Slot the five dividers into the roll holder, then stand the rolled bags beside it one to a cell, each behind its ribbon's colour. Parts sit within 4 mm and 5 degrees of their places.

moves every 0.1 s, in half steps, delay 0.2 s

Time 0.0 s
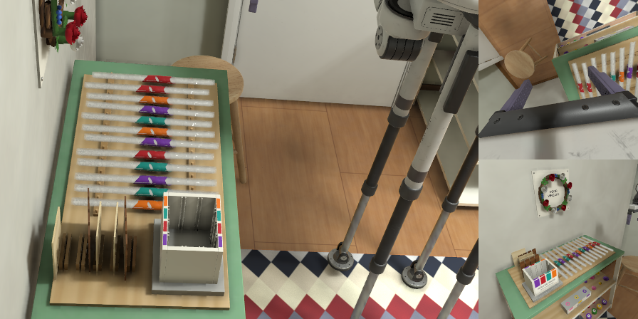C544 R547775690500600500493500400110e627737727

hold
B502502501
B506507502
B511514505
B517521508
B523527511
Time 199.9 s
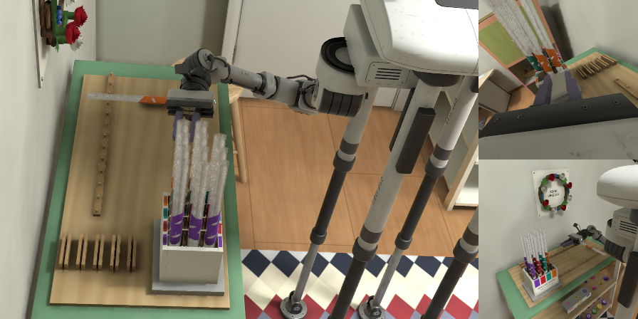C544 R506793564487523404403519518026e590821647

R469520572527524477500
R471522573525526477500
R472522571525526477500
R472522571527524477500
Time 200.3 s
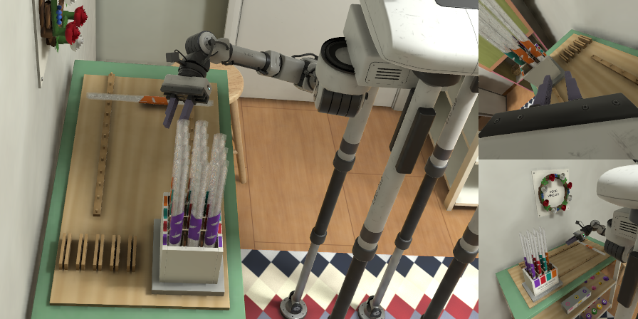C544 R500797576478540411410527535026e592809656

R472522571527524477500
R473524574527524477508
R473530574527524477500
R475534574528524476500
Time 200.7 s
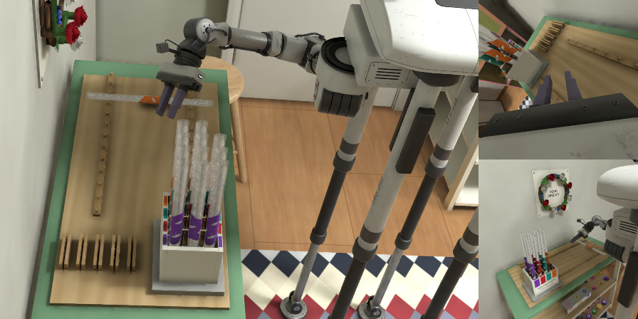C544 R494802592471561426425533557026e593795663

R475536573526526475500
R475536574525526477500
R475538574527524477500
R476536575527524477500
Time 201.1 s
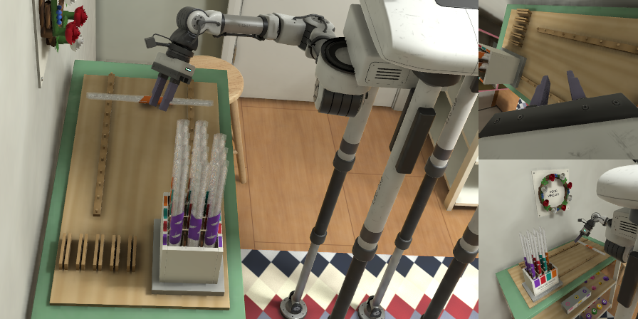C544 R488809607471578444442533575034e590783667

R477536573527524477500
R477536573527524477500
R476534575527524477500
R478534576527526477500
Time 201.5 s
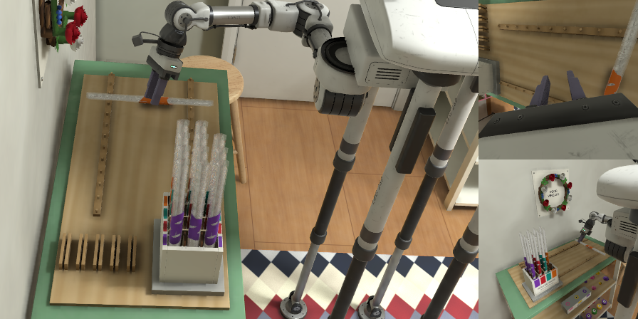C544 R483816622477590463460526588034e585772669

R479534574528526476500
R480534573527524477500
R480530568526522479500
R483528563523520480500
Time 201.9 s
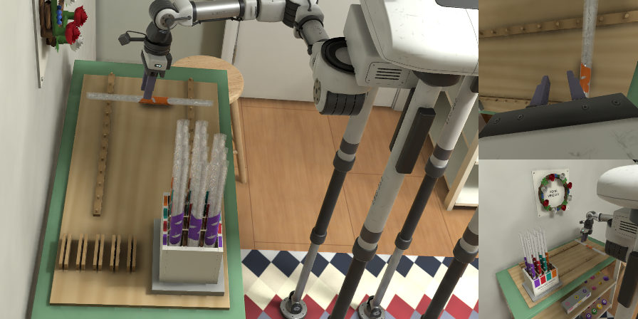C544 R479823636488598484479514597034e576764668

R487520545516514486500
R492512530512510490500
R497506514
hold
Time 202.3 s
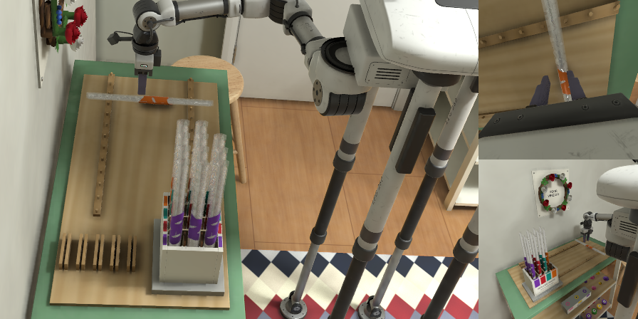C544 R476829648499600498492502600034e566759666

hold
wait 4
R500516500
R497534501
R497554501e496534498
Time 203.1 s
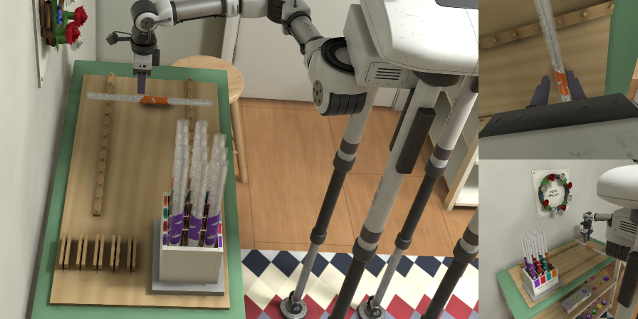C544 R475829649500600500494500600034e564759665

R497562501e495538497
R500554500e495530497
R500534500e501518498
R500516500
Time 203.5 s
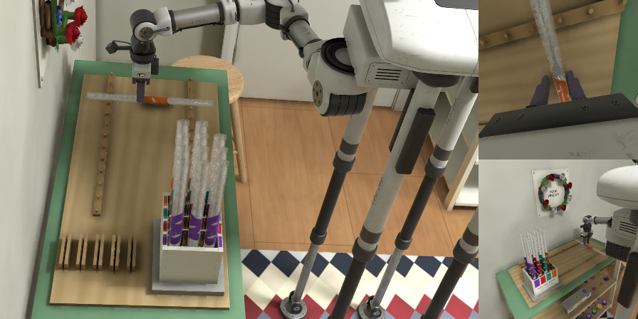C544 R475838649500600499494501600034e563765665

hold
hold
R501498498500500500479
hold
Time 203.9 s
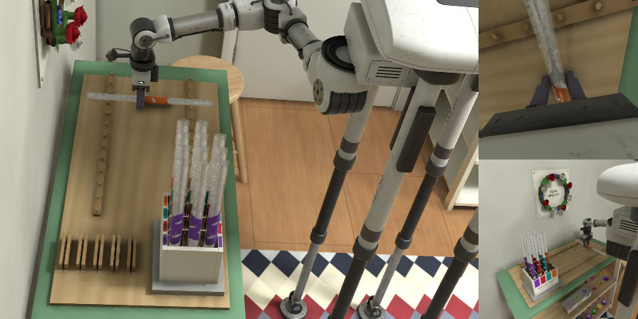C544 R475843649500600499494500600034e563767664

R500500500
hold
hold
hold
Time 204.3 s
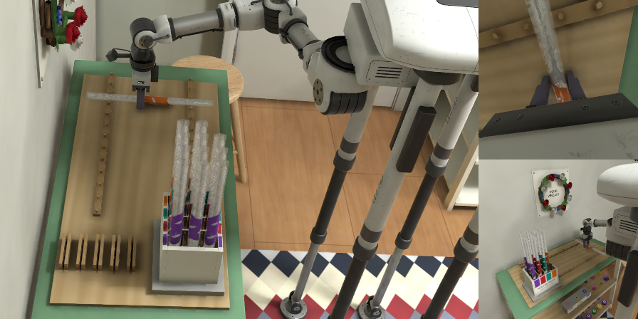C544 R475843649500600500494500600033e563767664

hold
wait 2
R500488500500500500497
R501476498
R501456494499498502500
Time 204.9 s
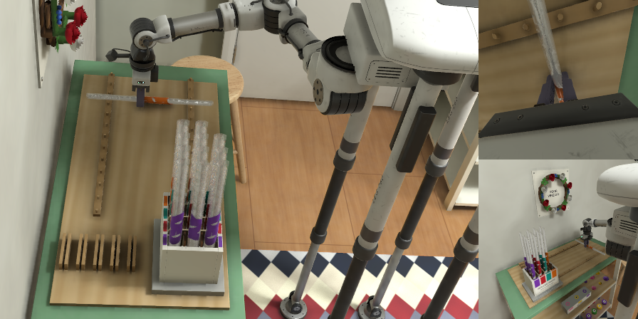C544 R475843649500600500494500600015e563767664

R505444485496496505500
R511434470489490508500
R518434453482486514500
R523438435478480518500
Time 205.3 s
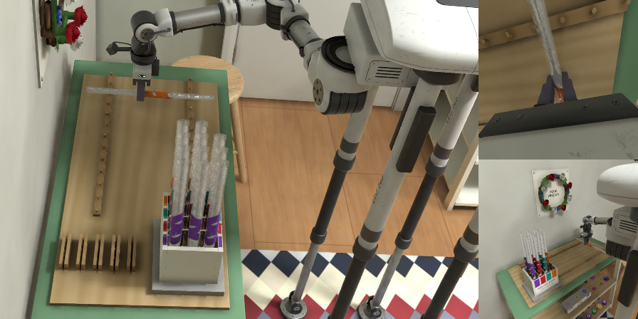C544 R475835647498600499492501600015e565763665

R528444425476478522500
R529446418476476522500
R531444419473476523500
R529444418473476523500
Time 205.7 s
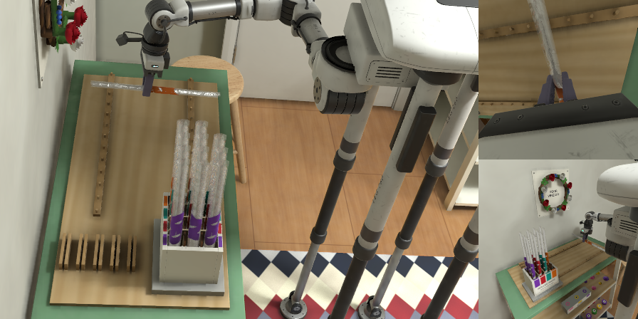C544 R480823636488598484479513597015e575762668

R531446419473476523500
R529446418473476523500
R531444419473476523500e537550498
R531442419473476523500
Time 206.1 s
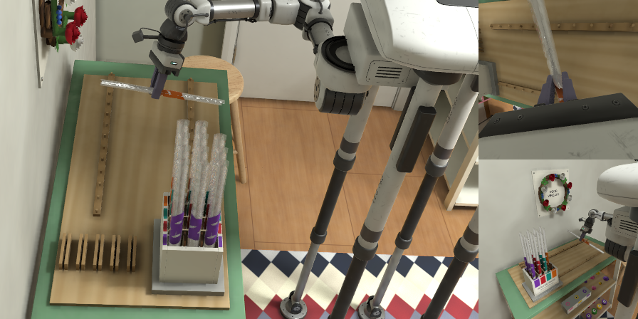C544 R486812620477591465461524589015e585767669

R533442418473476523500
R533442420473474523500
R535444419473474523500
R533442420473476523500
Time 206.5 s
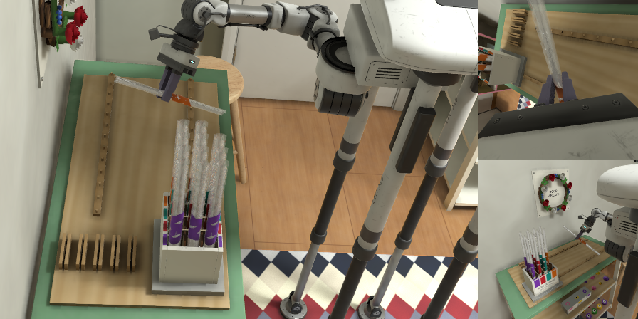C544 R493800604471579446443531576015e591776668

R534442421474476521500
R534442421473476523500
R535442419473476523500
R536440422473476523500
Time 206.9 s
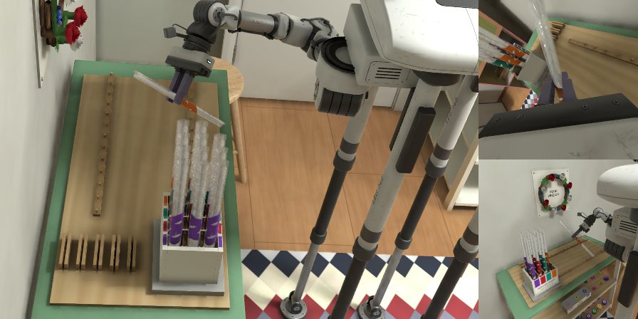C544 R500788588471563428426533559015e592786666

R536440422473474523500
R536440422473474523500
R536440422473476523500
R538440423473476523500
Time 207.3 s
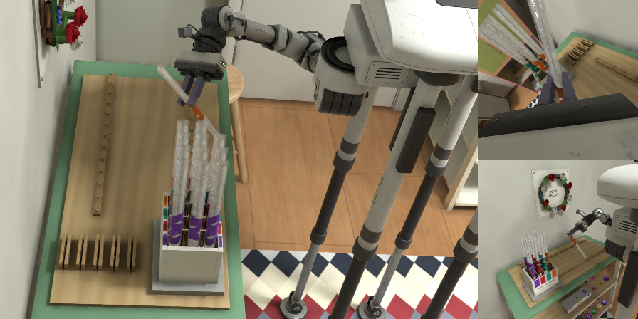C544 R507776572476544414413529540015e589795663

R540440424473476523500
R540442424473476523500
R538444423475476523500
R536450417476476522500
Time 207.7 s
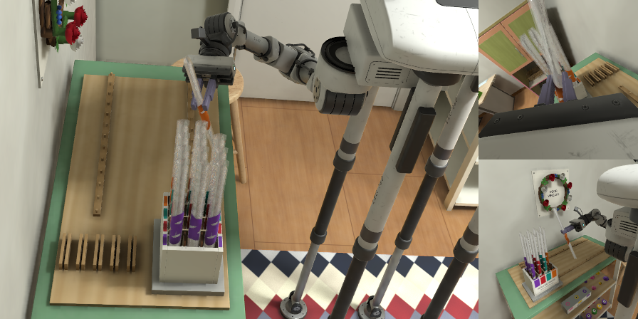C544 R515764557486525404404520519015e580804658

R532460413477478520500
R524474414479482516500
R517486419484486514500
R508496439491492509500
